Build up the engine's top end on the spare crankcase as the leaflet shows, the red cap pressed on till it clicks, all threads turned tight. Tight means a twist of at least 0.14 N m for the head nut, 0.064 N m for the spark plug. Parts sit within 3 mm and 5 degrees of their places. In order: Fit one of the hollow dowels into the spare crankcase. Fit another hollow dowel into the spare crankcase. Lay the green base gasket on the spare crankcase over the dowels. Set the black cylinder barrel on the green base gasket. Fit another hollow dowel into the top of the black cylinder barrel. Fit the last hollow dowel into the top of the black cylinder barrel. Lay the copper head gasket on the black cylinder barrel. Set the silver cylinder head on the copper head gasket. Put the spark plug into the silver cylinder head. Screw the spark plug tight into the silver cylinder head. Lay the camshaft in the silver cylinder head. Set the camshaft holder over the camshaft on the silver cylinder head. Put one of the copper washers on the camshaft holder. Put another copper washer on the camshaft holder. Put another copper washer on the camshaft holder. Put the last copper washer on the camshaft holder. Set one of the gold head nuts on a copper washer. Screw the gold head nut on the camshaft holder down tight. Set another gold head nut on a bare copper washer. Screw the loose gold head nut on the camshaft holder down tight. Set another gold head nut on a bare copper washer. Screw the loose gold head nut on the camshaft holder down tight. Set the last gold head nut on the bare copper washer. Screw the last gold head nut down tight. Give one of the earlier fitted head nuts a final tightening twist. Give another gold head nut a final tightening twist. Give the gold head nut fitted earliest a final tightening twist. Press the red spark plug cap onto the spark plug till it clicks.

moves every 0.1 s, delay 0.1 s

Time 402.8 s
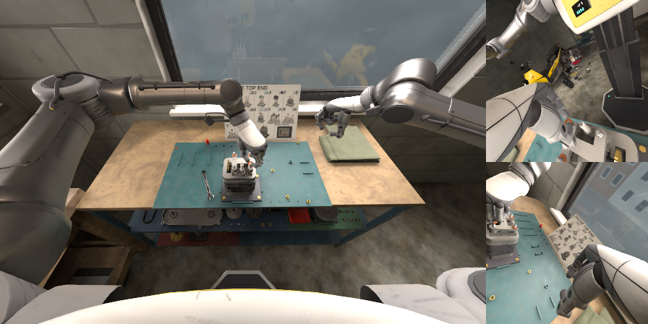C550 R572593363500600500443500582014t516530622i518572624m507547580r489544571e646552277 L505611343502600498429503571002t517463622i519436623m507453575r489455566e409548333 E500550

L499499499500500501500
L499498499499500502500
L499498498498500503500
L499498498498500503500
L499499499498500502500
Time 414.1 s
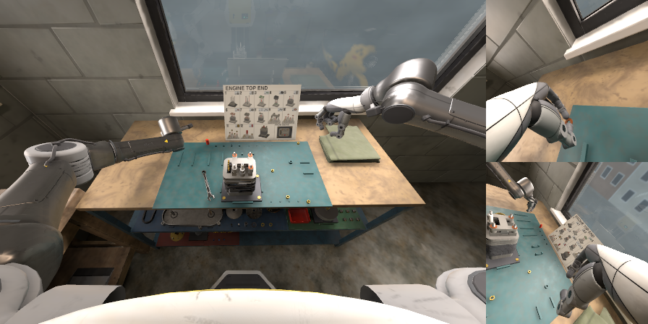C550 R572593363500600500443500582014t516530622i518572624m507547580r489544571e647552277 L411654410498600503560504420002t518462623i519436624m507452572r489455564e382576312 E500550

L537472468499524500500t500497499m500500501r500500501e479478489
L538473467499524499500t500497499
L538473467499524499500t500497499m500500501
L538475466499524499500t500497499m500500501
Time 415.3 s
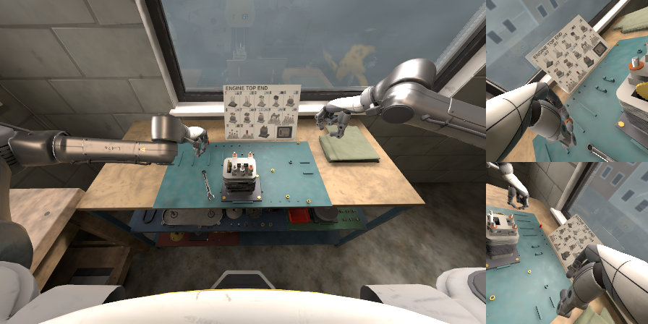C550 R572593363500600500443500582014t516530622i518572624m507547580r489544571e646552278 L460623369501600504460504408001t518462623i519436624m507453574r489455565e370555307 E500550

L540479465499525500500
L540479465499525499500
L540479465499524499500
L538480466499523500500
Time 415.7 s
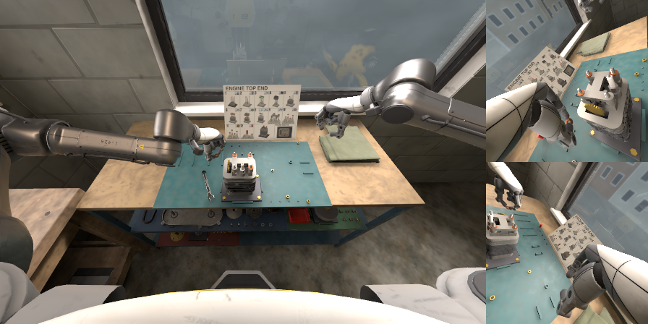C550 R572593363500600500443500582014t516530622i518572624m507547580r489544571e646552278 L477615354502600503431503428001t518462623i519436624m507453574r489455565e374550312 E500550

L534482469499521500500
L526489477499516500500
L515501486499510499500
L506507492
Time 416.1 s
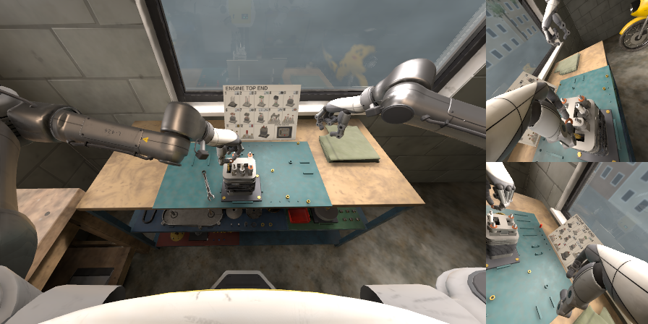C550 R572593363500600500443500582014t516530622i518572624m507547580r489544571e646552278 L490610343502600502414502448001t518462623i519436624m507453574r489455565e380546317 E500550

L501504497500501499500
hold
L499499499
hold
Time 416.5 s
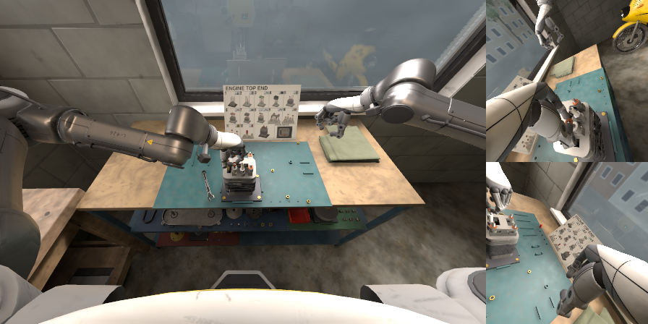C550 R572593363500600500443500582014t516530622i518572624m507547580r489544571e647552278 L491611343503600501413503450001t518462623i519436624m507453574r489455565e381547317 E500550

hold
hold
L498499498
hold
hold
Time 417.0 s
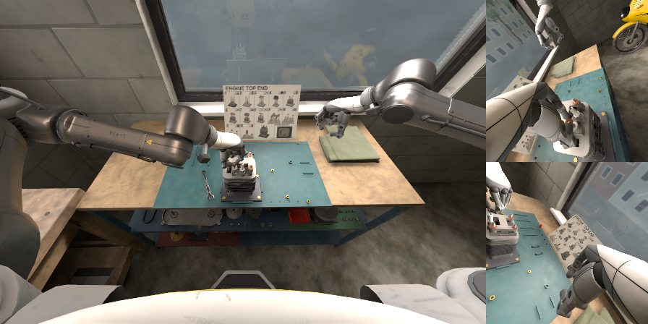C550 R572593363500600500443500582014t516530622i518572624m507547580r489544571e646552278 L491611342503600501413503450001t518462623i519436624m507453574r489455565e380547317 E500550

hold
hold
L499499500
hold
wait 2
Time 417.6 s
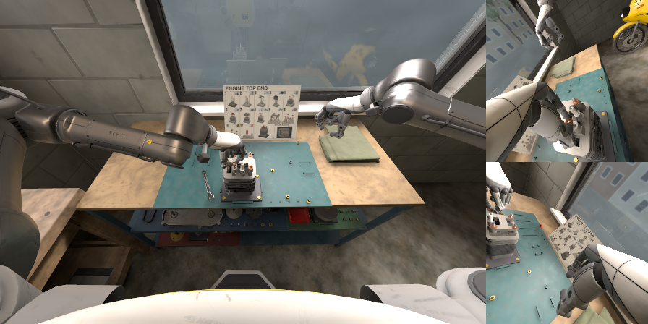C550 R572593363500600500443500582014t516530622i518572624m507547580r489544571e646552278 L491611343503600501413503450001t518462623i519436624m507453574r489455565e380547317 E500550

L499501498
L499503498
L499505499
L499507499t500498499i501504498m500500501r500500501
L499508499
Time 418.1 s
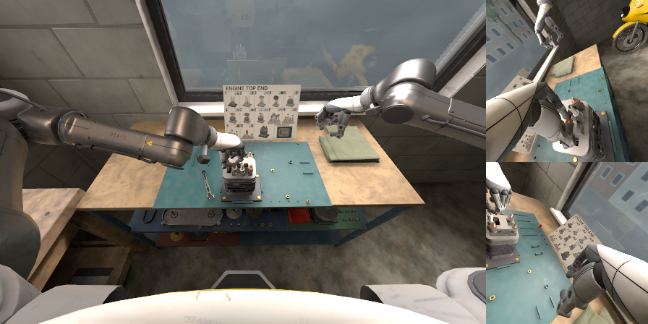C550 R572593363500600500443500582014t516530622i518572624m507547580r489544571e646552278 L490613343503600501413503450001t518462623i519436624m507453574r489455566e380549317 E500550

L499507498e502503502
L499504498
hold
L499500499
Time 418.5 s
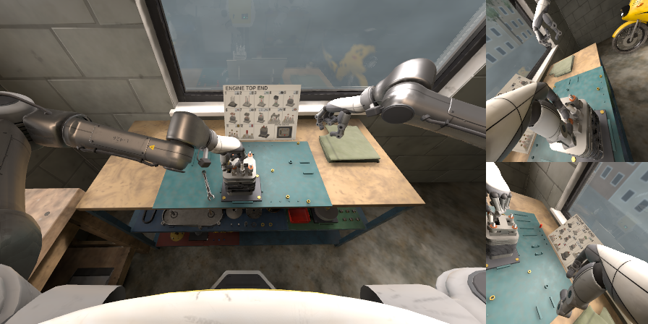C550 R572593363500600500443500582014t516530622i518572624m507547580r489544571e646552277 L490616342503600501413503450002t517463622i519436624m507453575r489455566e380550317 E500550

hold
Lt499498500i500502499
Lt500499500i500501500
Lt500501500i500499500
hold
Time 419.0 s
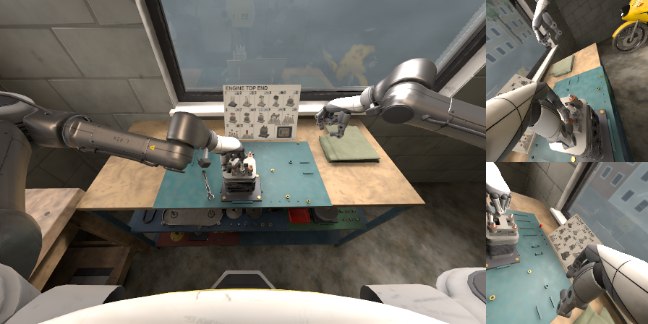C550 R572593363500600500443500582014t516530622i518572624m507547580r489544571e646552278 L490616342503600501413503450002t517463623i519436624m507453575r489455566e380550317 E500550

Lt500502500i500498500
Lt499504500i499496500m500500502r500501502
Lt499507500i499493500r500501503
Lm500501503r500501504
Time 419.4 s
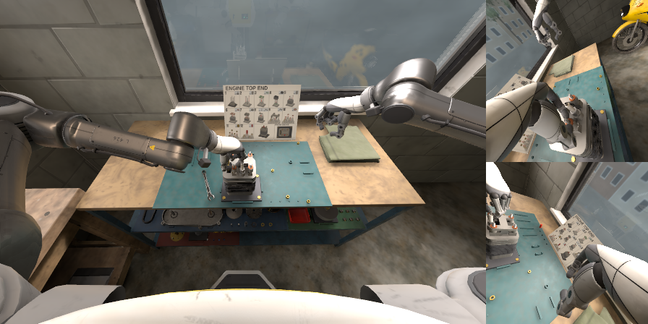C550 R572593363500600500443500582014t516530622i518572624m507547580r489544571e646552278 L490616342503600501413503450006t517465623i518433624m507453576r489456567e380550317 E500550

Lm500500502
Lm500500503r500500502
L499498499
L499492499
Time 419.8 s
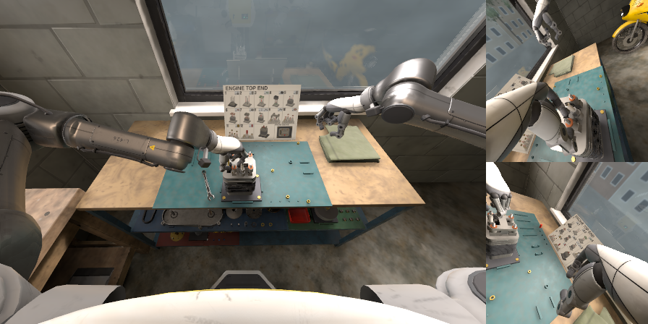C550 R572593363500600500443500582014t516530622i518572624m507547580r489544571e646552278 L490616343503600501413503450013t516470623i518428624m507453579r489456571e380550317 E500550

L499485498
L499482498
L500483499
L500489499
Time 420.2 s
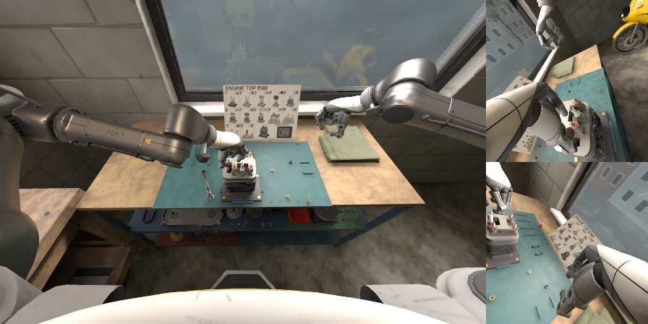C550 R572593363500600500443500582014t516530622i518572624m507547580r489544571e646552278 L490609342503600501414503450013t516470623i518428624m507453580r489456571e380545317 E500550

hold
hold
hold
R496505500500498500500t500501500i500498500 L491498501500499500500
R492512501500497500500t500502500i500497499m500500498r500500498 L482495504500497500500
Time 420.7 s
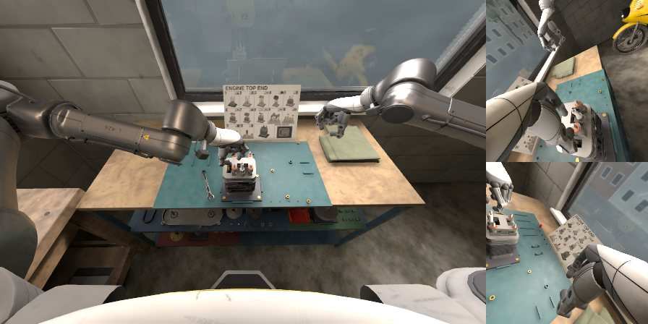C550 R572593363500600500443500582014t516530622i518572624m507547580r489544571e646553278 L490608343503600501414503450013t516470623i518428624m507453580r489456571e379543316 E500550

R486523504501494501500t500501500i500499500m499500500r500499500 L469492509500494501500
R480532506501491501500r500500501 L458490513500492501500
R476540507500490501500r500500501 L449488516500491501500
R474544508500489501500 L445487517499490500500e473479465
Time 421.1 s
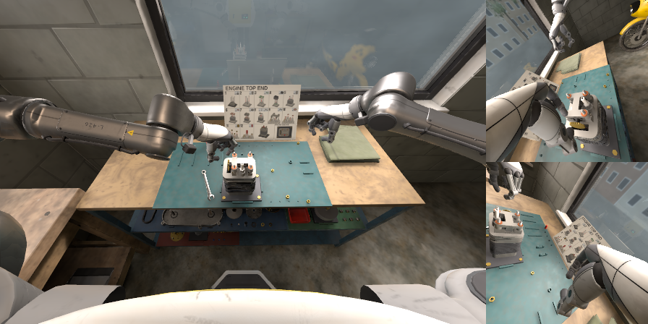C550 R565607366499600499433500574012t516531622i518571624m506547580r489543571e643563284 L473604348502600502420502441013t516470623i518428624m507453580r489456571e369538305 E500550

R473547509500488502500 L443487518499489501500e475476464
R473547509500487502500 L443486518499489501500
R474547508500487501500 L444486518500489501500
R474547509501488501500 L445486518500489501500
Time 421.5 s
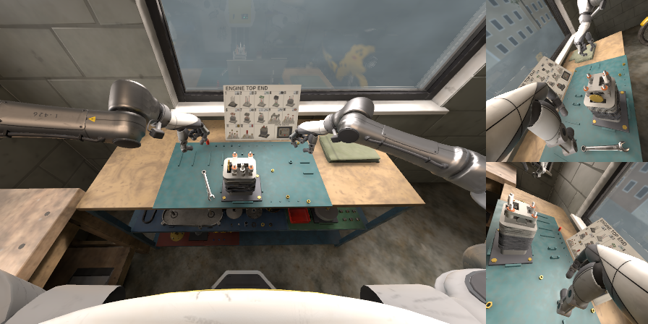C550 R555625370497600498422499562012t516531622i518571624m506547580r489543571e635577292 L452599355501600500429501430013t516470623i518428624m507453580r489456571e359529289 E500550

R474547509501488502500 L448487516499489501500
R475546509500488502500 L454488515499491501500
R477542508500489501500 L466491511500493501500
R480536507501491501500 L478494507500495501500
